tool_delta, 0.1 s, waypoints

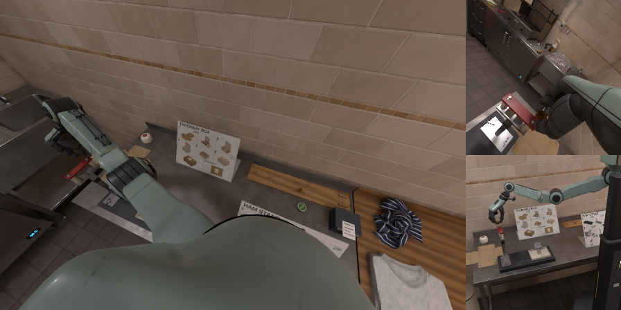R -674 537 413, -2 100 0, -99 -2 14, 17, tips 20 35 149, 31 71 150, 8 73 150, -13 51 67. Base. Head 24 53. Camera 913, 0 80 60, 100 0 0

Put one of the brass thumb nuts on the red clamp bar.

R500498506500500500485t502516496i498492497m500494497r500499501 B500500500 E497500
